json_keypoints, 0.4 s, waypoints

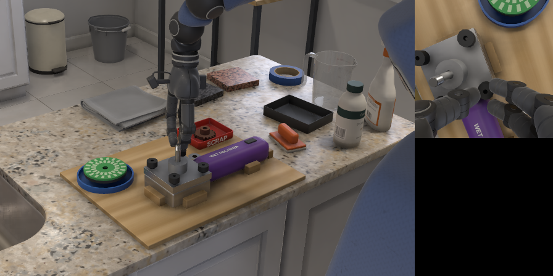R 703 -26 1028, -10 11 -99, 89 -43 -13, 9, tips 0 -16 177, 15 16 178, -15 15 177. Base. Camera -369 880 1784, 65 -60 -47, -66 -75 4
{"arm": {"points": [715.0, -38.2, 1147.2, 690.4, -19.3, 1030.4, 716.6, -31.9, 1026.5], "thumb": [0.0, -16.2, 176.6], "index": [15.2, 15.8, 177.8], "middle": [-15.2, 15.5, 177.4]}, "base": [0.0, 0.0, 0.000]}

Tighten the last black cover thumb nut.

{"arm": {"points": [714.9, -38.2, 1147.1, 688.2, -24.6, 1030.0, 717.8, -27.2, 1026.7], "thumb": [0.0, -16.6, 176.7], "index": [15.2, 16.1, 177.8], "middle": [-15.2, 15.5, 178.1]}}
